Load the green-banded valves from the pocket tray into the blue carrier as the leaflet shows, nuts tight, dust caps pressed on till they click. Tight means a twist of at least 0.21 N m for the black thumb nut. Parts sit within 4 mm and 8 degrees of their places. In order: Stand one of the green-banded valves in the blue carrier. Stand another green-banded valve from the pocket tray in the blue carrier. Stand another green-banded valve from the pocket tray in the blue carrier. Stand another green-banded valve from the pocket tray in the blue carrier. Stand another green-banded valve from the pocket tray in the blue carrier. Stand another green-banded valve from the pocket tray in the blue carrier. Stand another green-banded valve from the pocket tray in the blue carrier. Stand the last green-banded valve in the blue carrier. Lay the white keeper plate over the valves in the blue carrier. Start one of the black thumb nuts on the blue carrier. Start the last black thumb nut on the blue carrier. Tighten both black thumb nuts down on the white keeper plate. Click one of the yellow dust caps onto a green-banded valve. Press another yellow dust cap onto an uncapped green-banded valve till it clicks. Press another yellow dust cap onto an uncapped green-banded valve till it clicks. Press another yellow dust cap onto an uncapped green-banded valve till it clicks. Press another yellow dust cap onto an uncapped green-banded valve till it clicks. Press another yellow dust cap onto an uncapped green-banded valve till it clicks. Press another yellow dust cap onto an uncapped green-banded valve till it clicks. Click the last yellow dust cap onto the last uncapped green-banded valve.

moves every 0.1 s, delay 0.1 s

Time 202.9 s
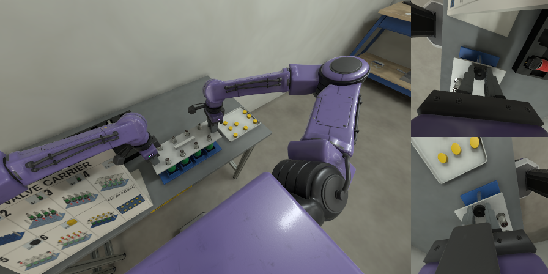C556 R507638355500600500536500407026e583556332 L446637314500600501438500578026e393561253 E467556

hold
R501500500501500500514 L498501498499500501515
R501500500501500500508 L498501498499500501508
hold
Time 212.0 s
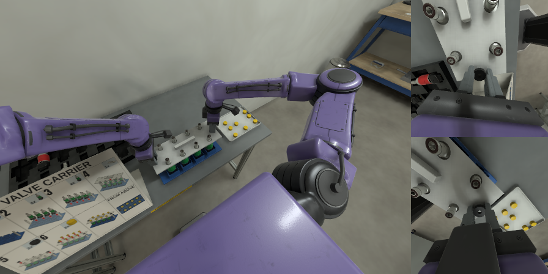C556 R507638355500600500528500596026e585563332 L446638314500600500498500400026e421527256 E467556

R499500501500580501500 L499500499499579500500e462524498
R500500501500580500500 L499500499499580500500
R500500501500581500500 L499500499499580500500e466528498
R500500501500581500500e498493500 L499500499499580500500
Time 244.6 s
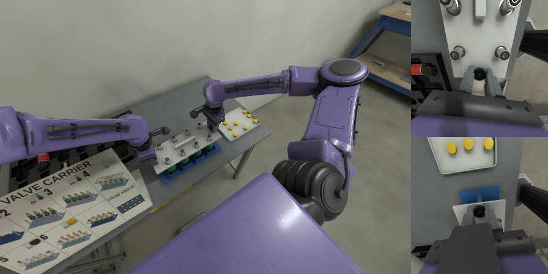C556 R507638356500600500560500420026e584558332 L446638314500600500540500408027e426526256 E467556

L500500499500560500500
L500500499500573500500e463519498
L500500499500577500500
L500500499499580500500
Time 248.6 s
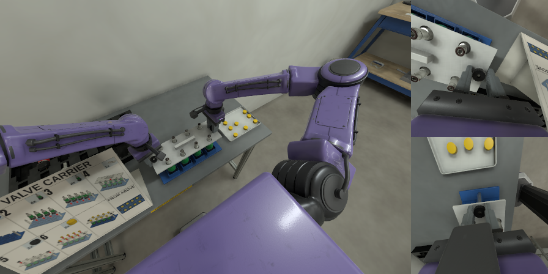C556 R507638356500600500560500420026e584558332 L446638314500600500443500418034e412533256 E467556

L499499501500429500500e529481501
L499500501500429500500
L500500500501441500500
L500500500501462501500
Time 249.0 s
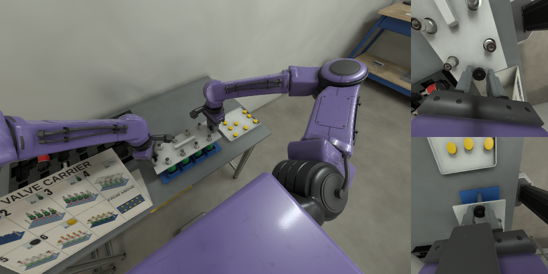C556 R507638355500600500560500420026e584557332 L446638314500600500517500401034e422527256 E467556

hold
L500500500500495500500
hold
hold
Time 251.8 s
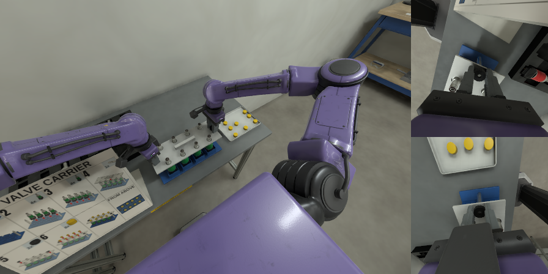C556 R507638356500600500560500420026e584557332 L446638314500600500425500566027e398550254 E467556

L500501500500524500500
L500501500500524500500
L500501499500515500500
hold
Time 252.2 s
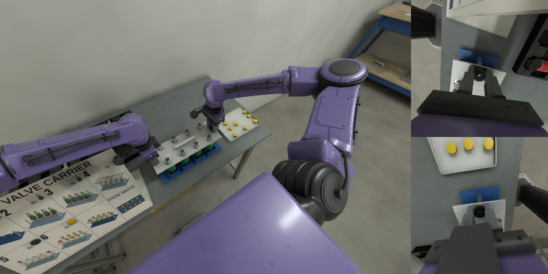C556 R507639356500600500560500420026e584558332 L446638314500600500440500580026e396553254 E467556

hold
hold
L500500500500501500515
L500500500500501500508
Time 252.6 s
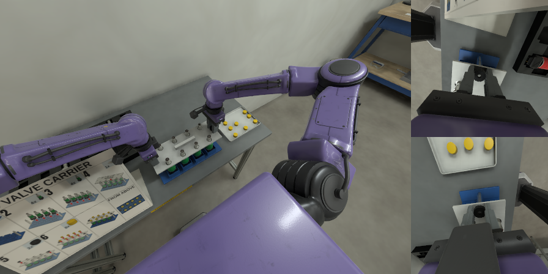C556 R507638355500600500560500420026e584558332 L446638314500600500441500581038e396553254 E467556

L500500500
hold
L500500500500497500500
L500500500500477500500e504494501
L500500500500455500500
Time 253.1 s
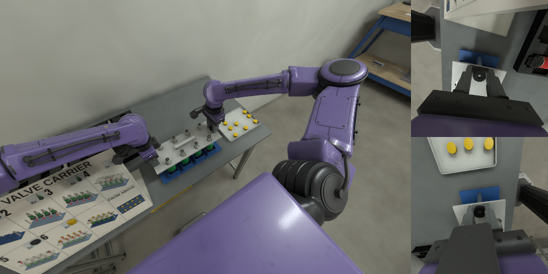C556 R507638356500600500560500420026e584558332 L446638314500600500441500580034e396552254 E467556

L500500500500437500500e512480502
L500499500500429500500
L500499500500426500500e516476502
L500499500500425500500
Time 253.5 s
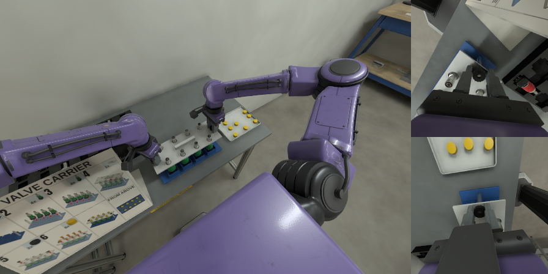C556 R507638356500600500560500420026e584557332 L446638314500600500404500527034e401545255 E467556

L500500500500425500500e520476502
L500500500500426500500
L500500500500426500500e525476502
L500499500500426500500
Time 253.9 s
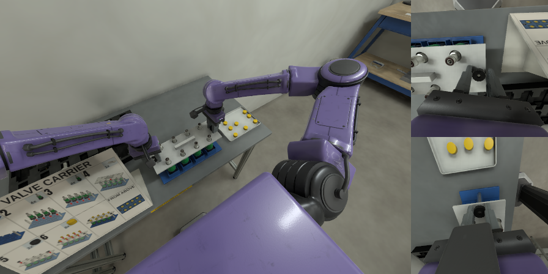C556 R507638356500600500560500420026e584558332 L446638314500600500415500447034e408537256 E467556

L500499500500426500500e529477502
L499499500501426500500
L499500501501426500500e531480501
L499500500500430500500
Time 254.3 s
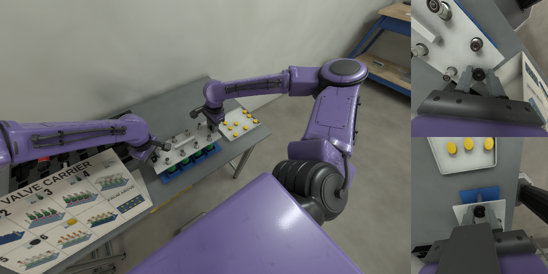C556 R507638356500600500560500420026e584558332 L446638314500600500481500402034e418529256 E467556

L500500501500449500500
L500499501500471500500
hold
hold
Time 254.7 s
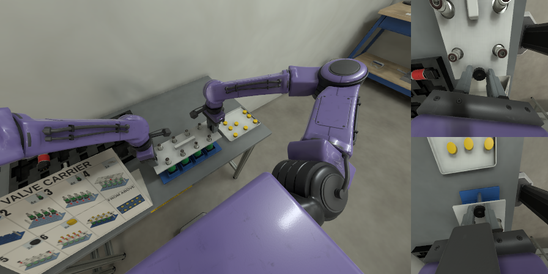C556 R507638355500600500560500420026e584558332 L446638314500600500536500407034e424526256 E467556

hold
hold
L500500499500500500466
hold
hold
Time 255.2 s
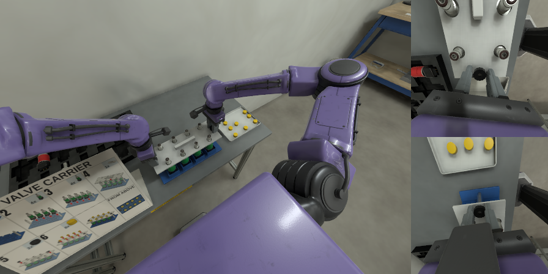C556 R507638355500600500560500420026e584558332 L446638314500600500536500407027e425526256 E467556

hold
L500500499500513500500
L500500499500536500500e480509499
L500500499500560500500
L500500499500574500500e463521498
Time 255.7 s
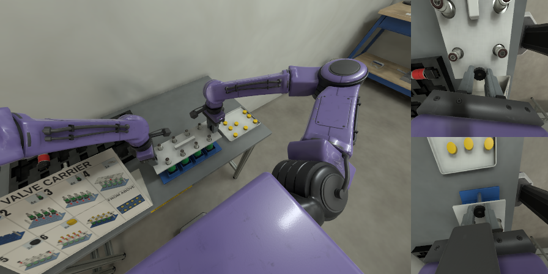C556 R507638355500600500560500420026e584558332 L446638314500600500518500402027e420528256 E467556

L500500499499579500500
L500500499499580500500e464527498
L500501498499580500500
L500501498500581500500e470528498
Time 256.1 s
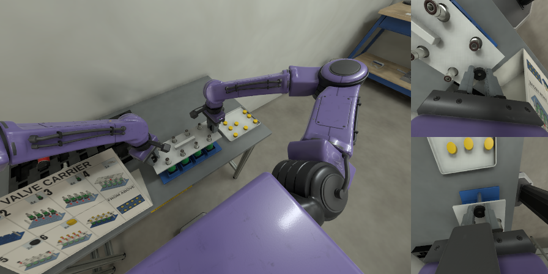C556 R507638355500600500560500420026e584558332 L446638314500600500439500421028e409536255 E467556

L499501498500581500500
L499501499500580500500e475529497
L499501499500580500500
L499501500500580500500e479531498
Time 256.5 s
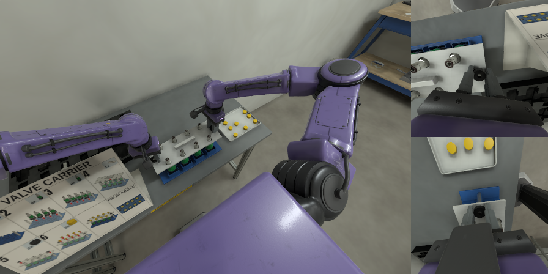C556 R507638355500600500560500420026e584558332 L446638314500600500400500496027e401544254 E467556

L499501500500567500500
L499501500500544500500
hold
hold
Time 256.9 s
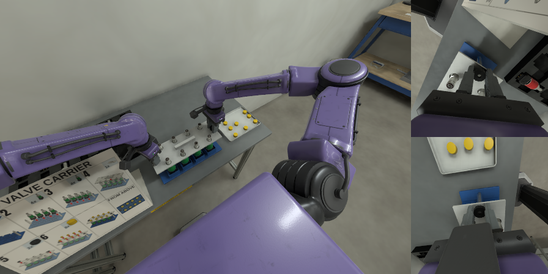C556 R507638356500600500560500420026e584558332 L446638314500600500419500559027e398550254 E467556

hold
hold
L500501500500514500500
L500501500500525500500e495512500
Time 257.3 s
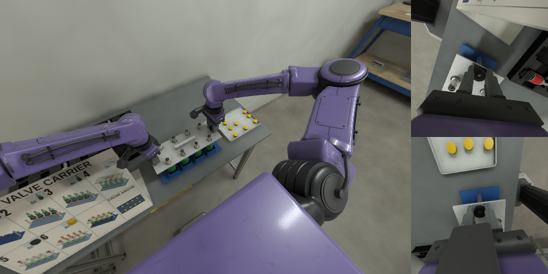C556 R507638356500600500560500420026e584558332 L446638314500600500421500561027e397550254 E467556

L500501500500525500500
hold
L500501500500507500500
hold
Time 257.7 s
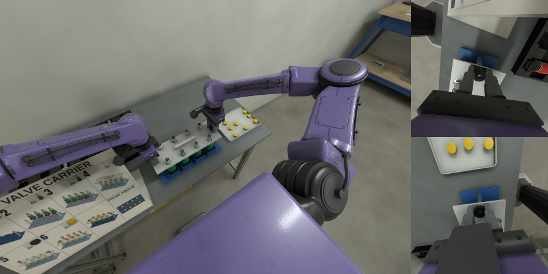C556 R507638356500600500560500420026e584558332 L446638314500600500437500578026e396553254 E467556

hold
hold
R500500500500500500515 L500501500500500500515
R500500500500500500510 L500501500500500500510
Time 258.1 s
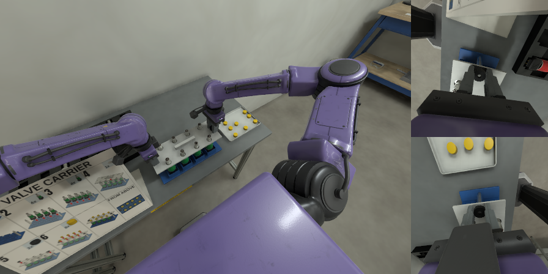C556 R507638356500600500560500420038e584558332 L446638314500600500438500578038e396553254 E467556

L500500500
hold
R501494500 L500493500
R502484499 L500481500
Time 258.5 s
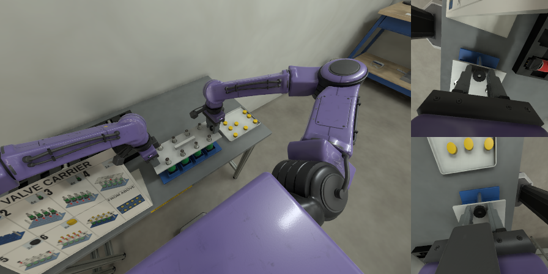C556 R507638356500600500560500420036e584557332 L446638314500600500438500578036e396553254 E467556

R512477498499498503500 L498462500
R529477496498496506500 L495444500500501499500e497474484
R548479496498488510500 L487430499501502498500e492472476
R565481497498477513500 L478423497502504497500e486474467
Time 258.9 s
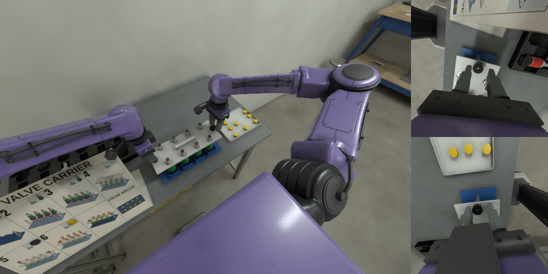C556 R515631355495600499563502422036e595562326 L444623314501600501438500579036e396545249 E467556

R574482502499466515496 L466424493503505496500e479479458
R577485507501458516500e543569434 L453430487504506494500e473487450
R575492516504454513500e525554447 L441441478505506493500e468496443
R572500525507452509500e512536464 L432453470505506493500e467504437
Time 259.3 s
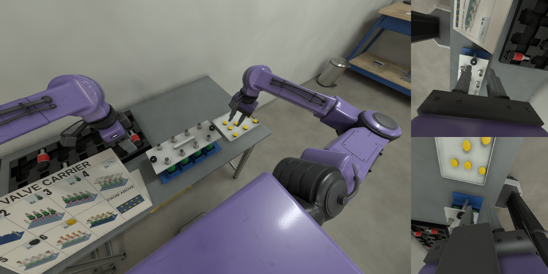C556 R538625357479597494587516453032e611584305 L431600311506600505443499582036e387540235 E467556

R567510535509451503500e503521484 L428466462504505494500e469511434
R562521544511452497500e497510501 L426477456503504496500e474516433
R556533552512454492500e493500514 L426486452e479520434
R550544557512457487500e491490523 L426493449499501500500e485521438
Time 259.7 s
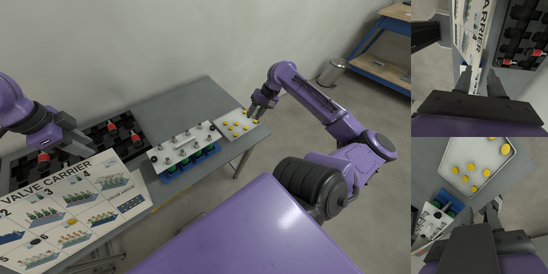C556 R558631370480598493598520506032e611589302 L408591298512599510447498585036e378544213 E467556

R542551555511461486500e489481528 L426497447497496502500e490521442
R534556550509466486500e487470532 L426500445495488503500
R526552539507472489500 L425501444493479504500
R519543526505479492500 L424500444492471505500
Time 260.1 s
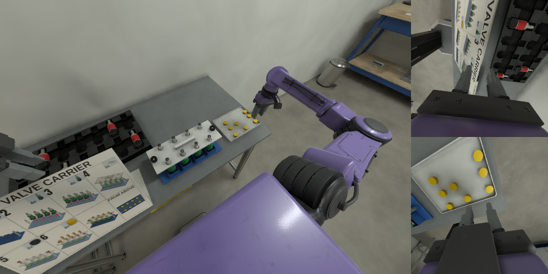C556 R569648385496600497589505545032e607581312 L385590281509599508439500579036e376551195 E467556

R512529515504486495500 L427498448492466506500
R507516508 L432495453493464506500
L442494462494468505500
L455493472495475504500
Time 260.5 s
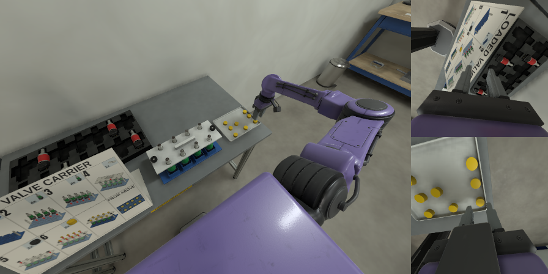C556 R572655389500600500583500556032e605574316 L363588266502600503414500552036e377554185 E467556

L469495482497483502500
L483497490
L493499496499496501500
R500500500
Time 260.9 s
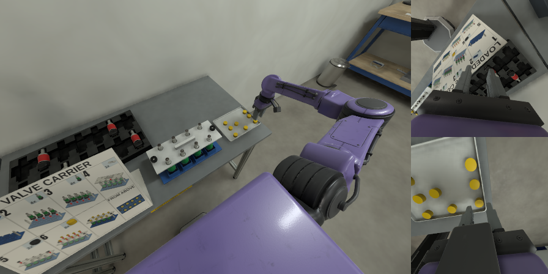C556 R573655389500600500583500556032e605574316 L355587261500600501408500539036e377554183 E467556

hold
L500500500
R500502500500499500496
R499510499
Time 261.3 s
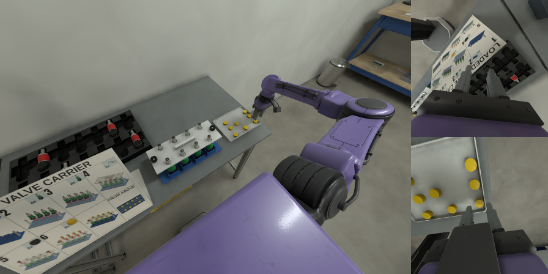C556 R572655389500600501583500556030e605574316 L355587261500600500408500539036e377554184 E467556

R499519499
R499523499
R500520501
R500513501
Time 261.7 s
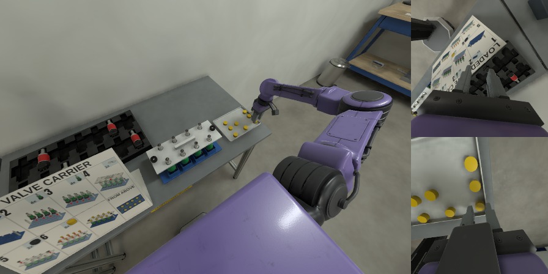C556 R572661389500600500583500556028e602569320 L355587262500600500408500539036e377554184 E467556

hold
hold
hold
hold
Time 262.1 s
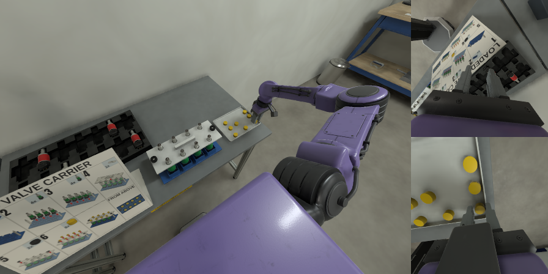C556 R572663390500600501583500556028e601568321 L355587262500600500408500539036e377554184 E467556

R500501500500500500472
hold
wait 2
R498500499
R495498497
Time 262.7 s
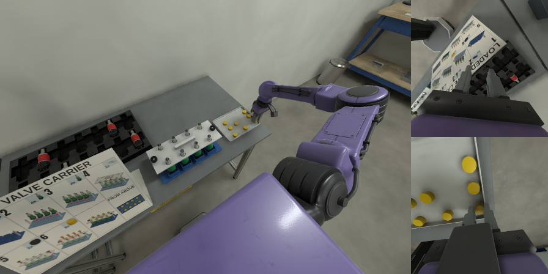C556 R572663390500600501583499556022e601568321 L355587262500600500408500539036e377554184 E467556

R491498495
R490500495
R491502495
hold
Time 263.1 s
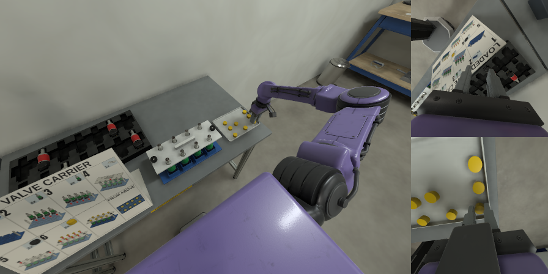C556 R569663388500600501583499556022e601568321 L355587262500600500408500539036e377554184 E467556

R497502498499500500515
R499501499499500500508 L500500500
hold
hold
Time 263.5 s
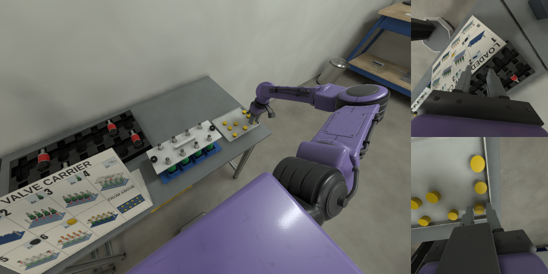C556 R569663388500600500583500556030e600567321 L355587262500600500408500539036e377554184 E467556

R500501500
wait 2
R499505500
R499508499
R499509499
R499509499500500501469
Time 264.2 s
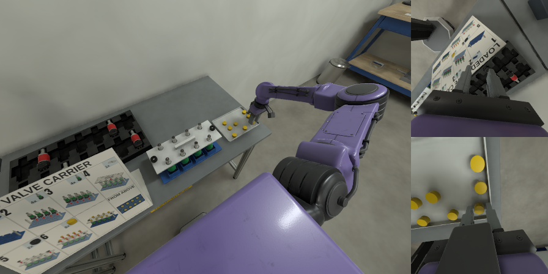C556 R568663388501600501583499556030e599567323 L355587262500600500408500539036e377554184 E467556

hold
hold
hold
R501498499
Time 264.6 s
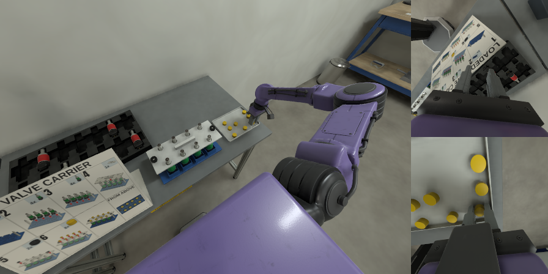C556 R568665387500600500583500556023e599567322 L355587261500600500408500539036e377554184 E467556

R500490500
R498481498500501500500
R488475489
R476473479499501499500e519533478
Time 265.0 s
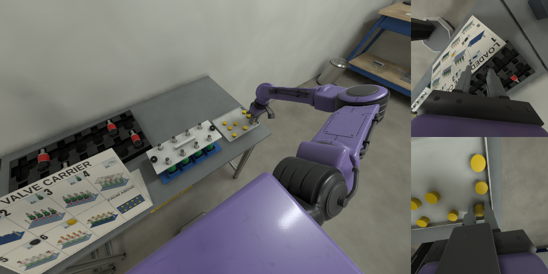C556 R568662387500600500583500556023e603570318 L355587261500600500408500539036e377554183 E467556

R461470467499496498500e515536480
R451465460499491497500
R446461454499486496500
R443458453499482497500
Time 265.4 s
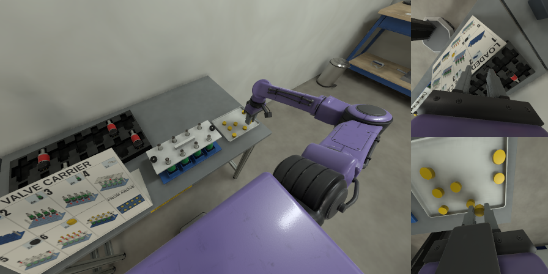C556 R556652377502600500580499560023e606579313 L355587261500600500408500539036e377554184 E467556

R441457452498479497500
R439457453498475498500
R438458454498471499500
R437458455498468500500
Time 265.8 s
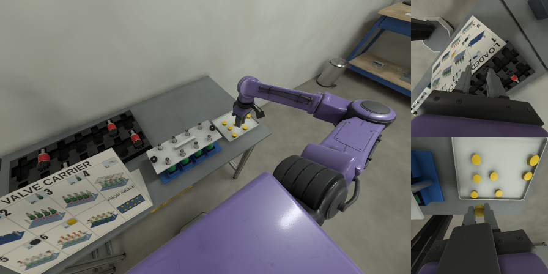C556 R537638363505600500564496577023e603569318 L355587261500600500408500539036e377554184 E467556

R435460456498464502500
R434462457498461503500
R438469461498461504500
R446476466498464504500
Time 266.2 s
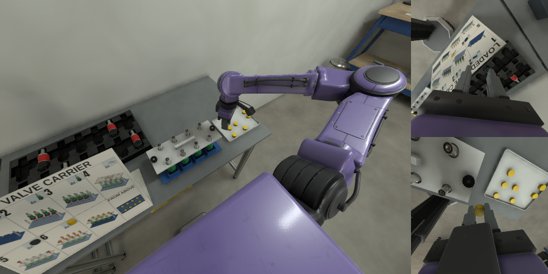C556 R517625349504600501530498595023e591550325 L355587261500600500408500539036e377554184 E467556

R460488476499473504500
R474497484499482503500
R487502491499490502500
R494503496
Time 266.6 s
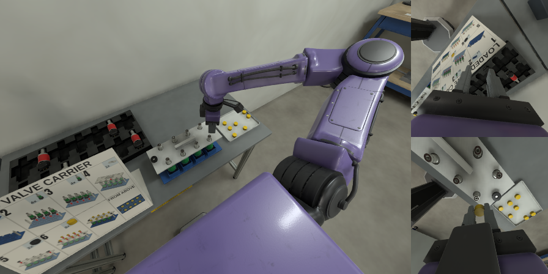C556 R505621342501600501501499600023e584544328 L355587261500600500408500539036e377554184 E467556

hold
hold
hold
hold
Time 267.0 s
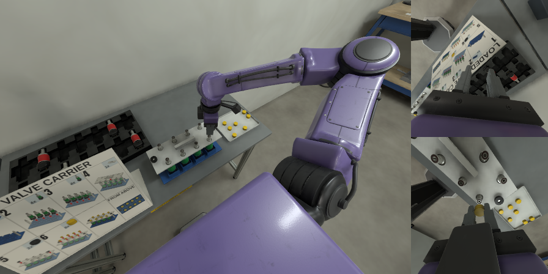C556 R503622341500600500498500600023e583544328 L355587261500600500408500539036e377554184 E467556

R500511500
R500522500
R500529500
R500528500
R500524500
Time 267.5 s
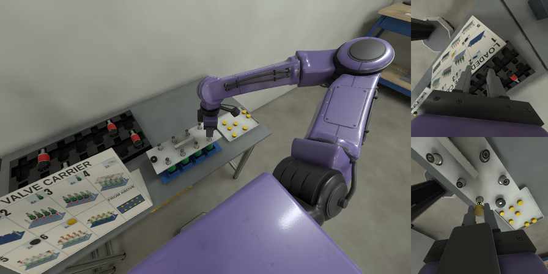C556 R503628341500600500498500600023e581546330 L355587261500600500408500539036e377554184 E467556

R500519499
R500513499
hold
hold
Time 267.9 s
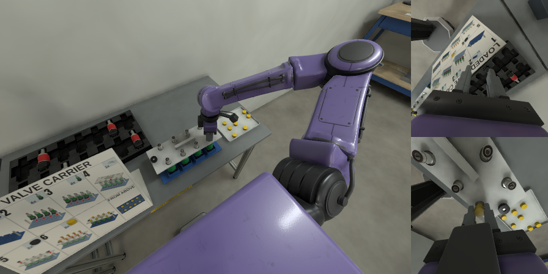C556 R503634341500600500498500600023e580547331 L355587261500600500408500539036e377554184 E467556

hold
hold
R500501500
R500498500
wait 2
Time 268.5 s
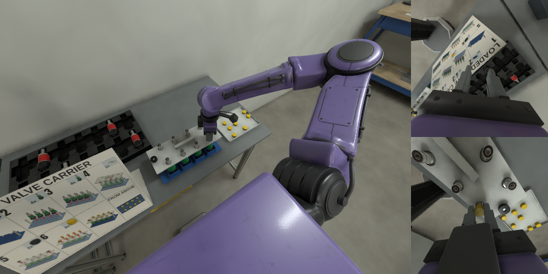C556 R503633341500600500498500600023e580547331 L355587261500600500408500539036e377554184 E467556

hold
hold
R500498500500500500514
R500498500500500500510
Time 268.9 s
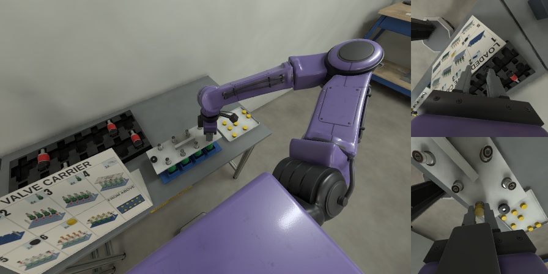C556 R503633341500600500498500600032e580547331 L355587261500600500408500539036e377554184 E467556

hold
hold
R503495501
R508487503499500499500e512503495
R522482510497500499500
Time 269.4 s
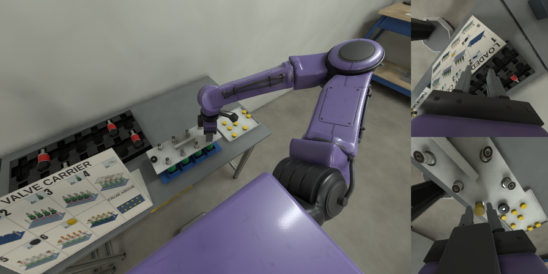C556 R504632341500600500498500600033e582547330 L355587261500600500408500539036e377554184 E467556

R542482520494500497500
R558491533492497497500
R567502543492493497500
R567514551494488499500
